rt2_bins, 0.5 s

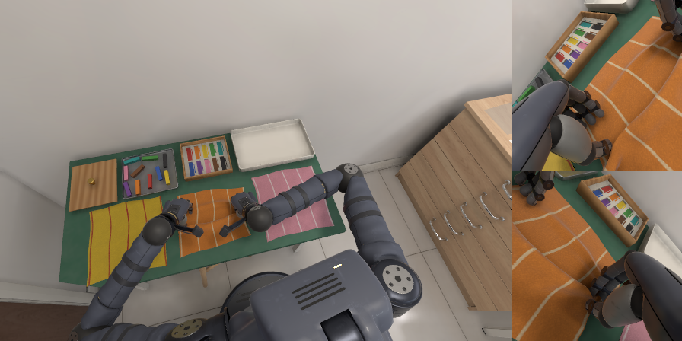R 422 42 15, 0 0 -100, 98 20 0, 1, tips 15 38 124, 21 55 125, 4 53 125, -13 49 122, -28 51 110. L 450 225 23, 0 0 -100, -92 38 0, 31, tips 14 -23 125, 22 -70 127, 4 -68 127, -13 -65 122, -28 -67 110. Base. Camera 110 106 924, 45 -16 -88, -28 -96 3

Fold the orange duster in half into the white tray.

0 128 128 128 128 128 128 253 128 128 128 128 128 128 128 128 128 128 128 128 128 128 128 109 126 137 129 130 128 137 128 130 128 128 125 127 128 123 127 128 120 128 128 120 127 128 128 128
